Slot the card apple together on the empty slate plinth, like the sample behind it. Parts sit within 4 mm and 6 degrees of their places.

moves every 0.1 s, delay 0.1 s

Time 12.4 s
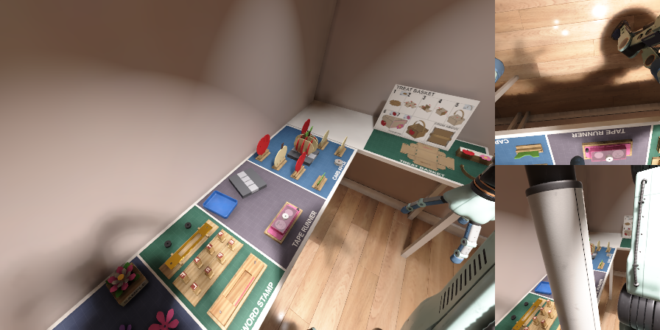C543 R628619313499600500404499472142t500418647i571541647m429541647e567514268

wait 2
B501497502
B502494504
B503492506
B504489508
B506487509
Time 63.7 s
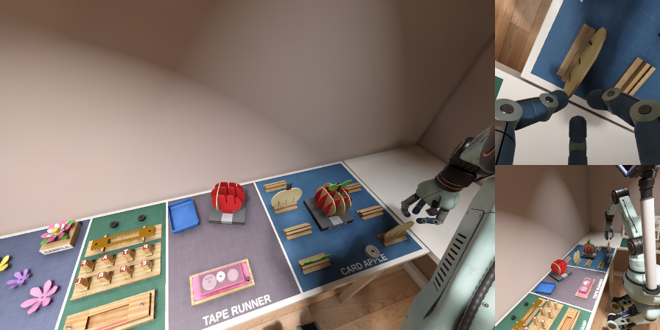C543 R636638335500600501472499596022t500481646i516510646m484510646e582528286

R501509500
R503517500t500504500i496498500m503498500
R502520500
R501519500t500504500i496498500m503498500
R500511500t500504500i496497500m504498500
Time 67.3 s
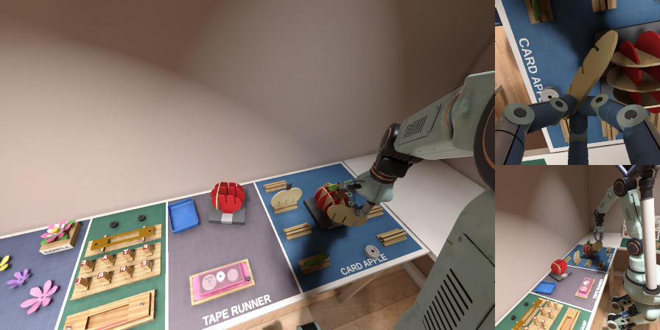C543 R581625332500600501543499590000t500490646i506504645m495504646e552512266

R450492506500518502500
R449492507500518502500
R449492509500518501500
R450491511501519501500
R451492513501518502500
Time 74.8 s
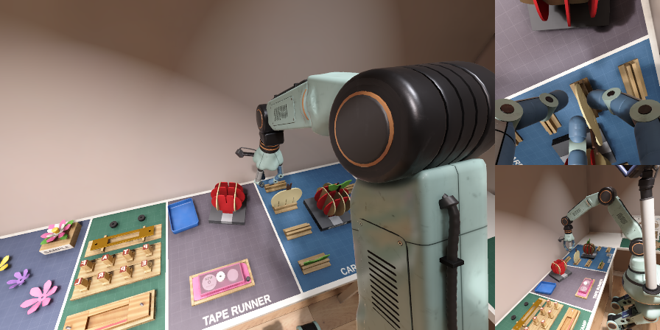C543 R516627363499600502558499581022t500481647i516510647m484509646e537523287

R517497503500482499500
R517496503500482499500
R517496503500482499500
R517496504500482499500
R517497504499482499500
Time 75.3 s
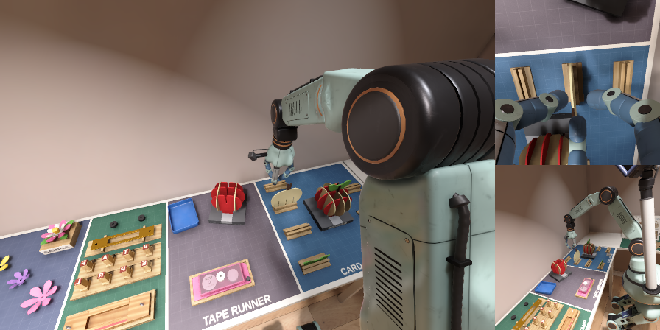C543 R526625365499600501527499596022t500481647i516510647m484509646e540523287

R517497503499482499500
R517497503500482499500
R516497503500482499500
R513502503500483499500
R510508502500483499500
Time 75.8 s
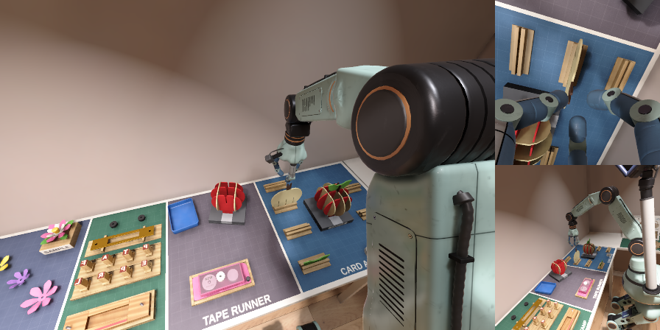C543 R535623367499600500493500600022t500481647i516510647m484509646e543523288

R505513501500486500500
R501515500500491500500
R500510500500496499500
R500504500
R500500500500500500500
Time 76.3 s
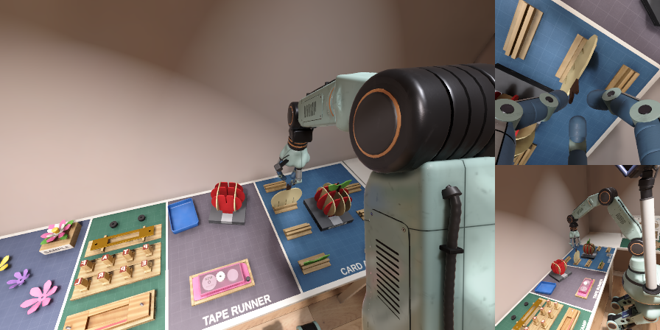C543 R538629367500600500472500596022t500481647i516510647m484509646e544525290

hold
R500501500
R501509500
R501518500t500505500i496497500m503498500
R501521501
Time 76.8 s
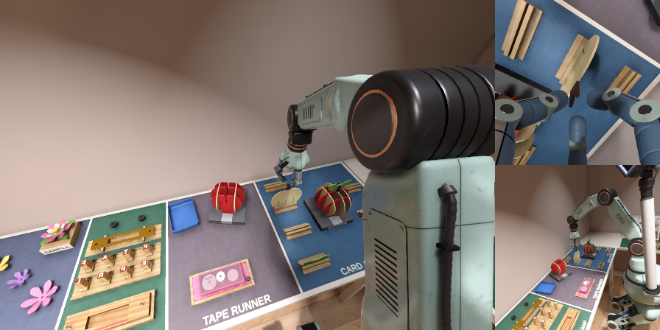C542 R538631367500600500472500596022t500481647i516510647m484509646e544525291

R500520500t500505500i496497500m503498500
R500512500t500505500i495498500m504498500
Rt500505500i495498500m504498500
Rt500505500i495498500m504498500
Rt500505500i495497500m504497500
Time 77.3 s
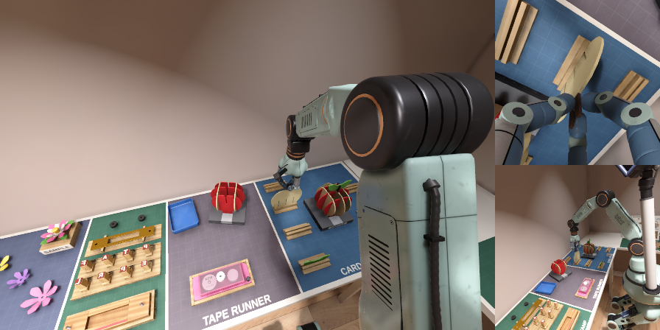C543 R538638367500600500472500596008t500489647i510506647m489507647e543528294

Rt500501499i498498499m501499499
Rt500506497i493495495m506496496
Rt500511494i488491491m512492492
Rt500514492i485490489m515491490
R500499500i487490491m512491492
R500492500t500514492i489490492
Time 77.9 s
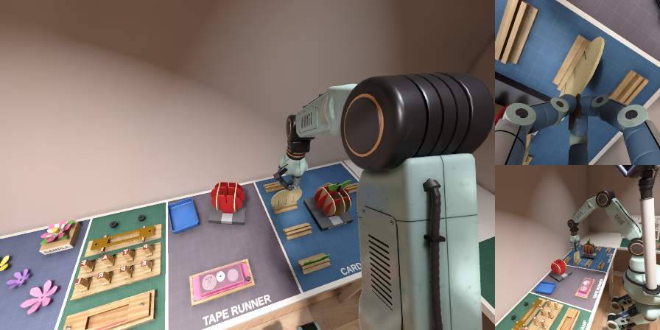C543 R538638367500600500472500596000t500491647i505505645m495505644e543528294

R500485500t500513493m509491494
R500483499i487490491m511491492
R500485499
R500490500
hold
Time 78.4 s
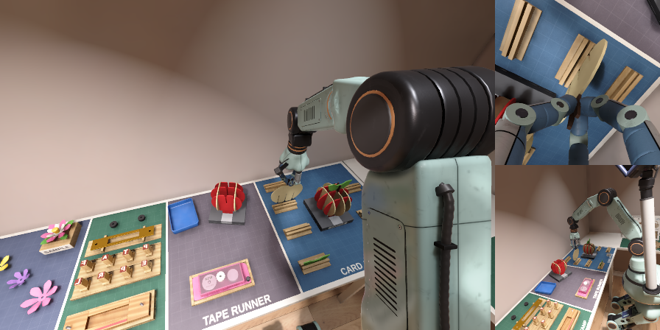C543 R538631367500600500472500596000t500491646i505505645m494505645e544525291

hold
hold
R493493500500497500500
R484486499500492500500
R476482498500487499500
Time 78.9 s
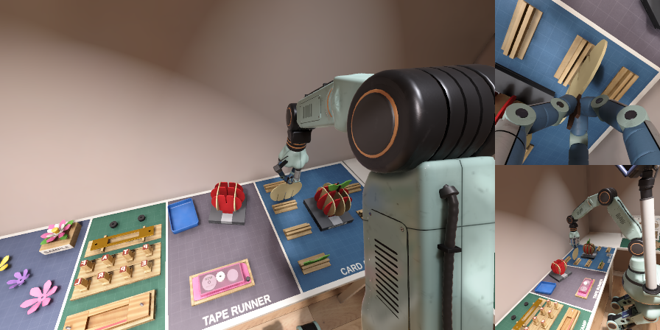C543 R536628367500600500468500595000t500491646i505505645m494505645e543525290

R470480498500483499500
R467479498499482499500
R467479498499482499500
R467479498499482500500
R467478497499482500500
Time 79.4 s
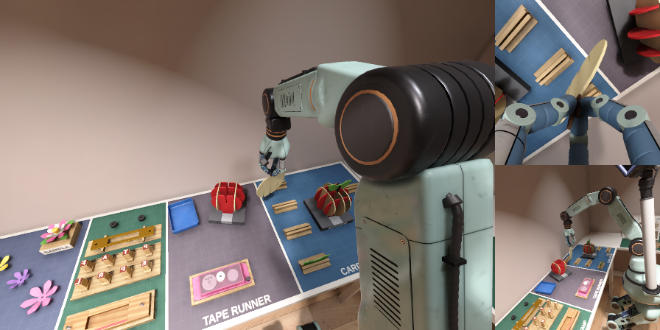C543 R519617366502600500440501580000t500491646i505505645m494505645e538523287

R468478497500482499500
R467479498500482499500
R467479498499483500500
R468479498499483500500
R467479498500482499500
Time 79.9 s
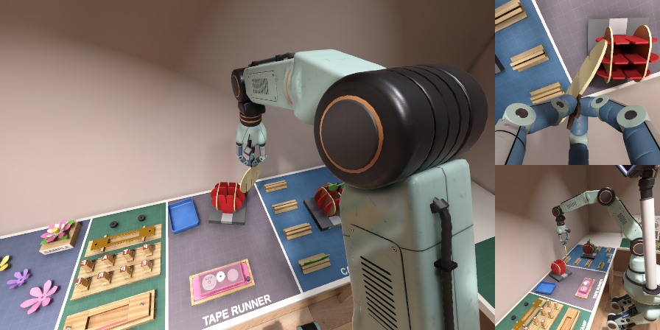C543 R501605365503600500417503555000t500491646i505505645m494505645e533524286

R467480498500482499500
R467479498499482499500
R469481498499482499500
R474495498500482500500
R481509499500483500500
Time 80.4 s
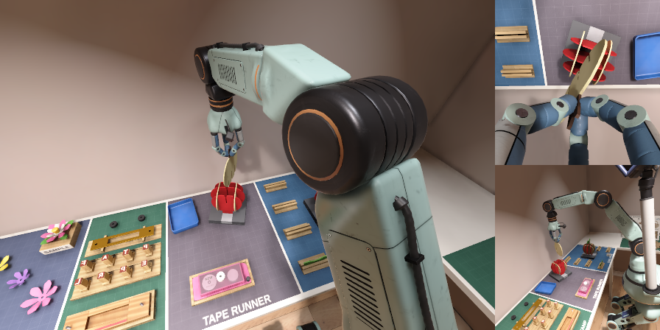C543 R484595364505600501403505524000t500491646i505505645m494505645e525527288

R490519499500488500500
R497522500500493500500
R500515500500496500500
hold
hold
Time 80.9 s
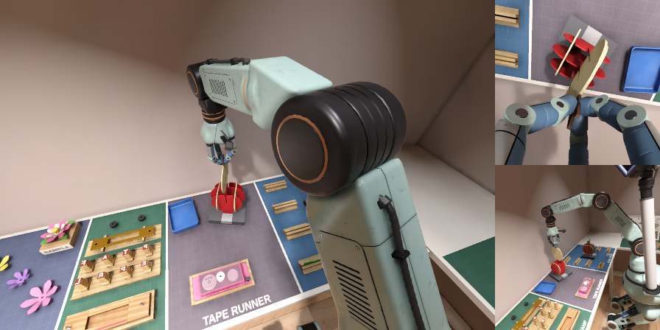C543 R480603363506600501400505507000t500491646i505505645m494505645e522529289

hold
R501503501
R502506502500500499500
R501509501
R500510500
R500512500
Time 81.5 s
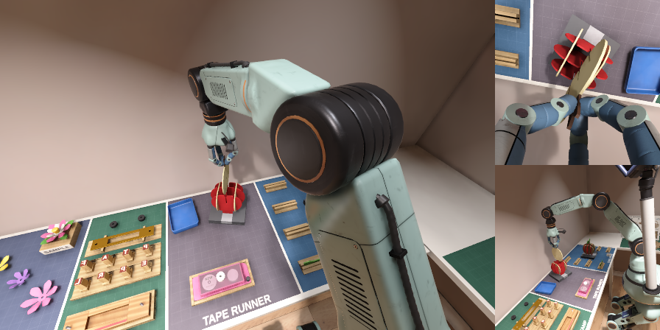C543 R480605364506600501400506507000t500491646i505505645m494505645e522530290

R500514500
R500517500
R500520500
R500522500
R500523500
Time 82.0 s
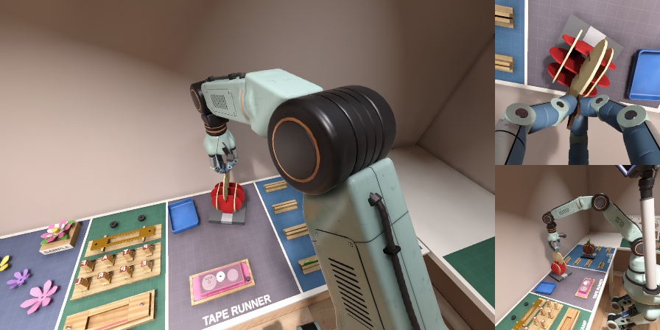C543 R480614364506600501400506507000t500491646i505505645m494505645e521531291

R500523500
R500522500
R500521500
R500521500
R500519500
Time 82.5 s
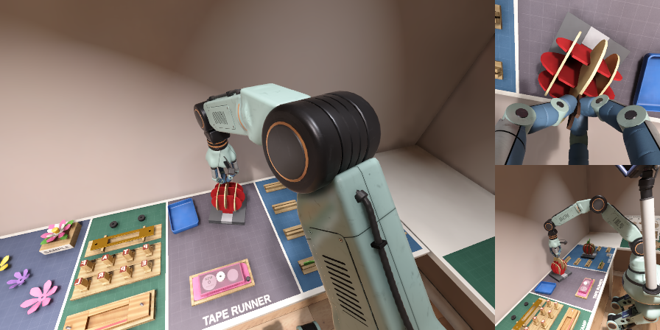C543 R480626364506600501400506507000t500491646i505505645m494505645e520534294

R501514500
R501507500
R500502500
hold
hold
R500500500t500511494i489492492m510493493
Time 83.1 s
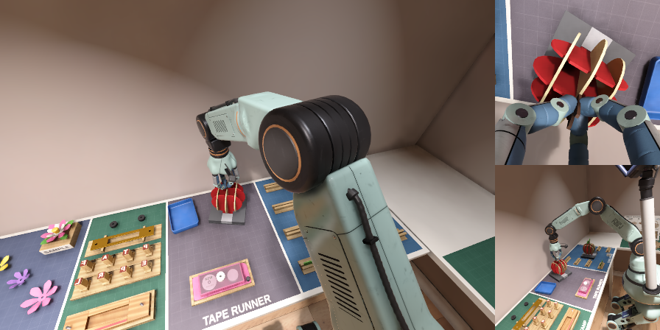C543 R481633364506600501400506507000t500491646i505505645m494505645e519535295

Rt500503497i497497497m502497498
Rt500493499i507502500m493503501
Rt500490500i511504501m490504502
Rt500491501
Ri507503502
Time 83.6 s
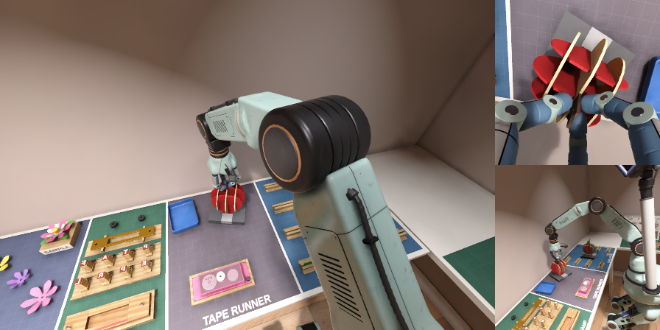C543 R481633364506600501400506507014t500484646i512507645m488507646e519535295

Rt500499501
hold
Rt500501500
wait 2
R500487500
R501474499500501500500
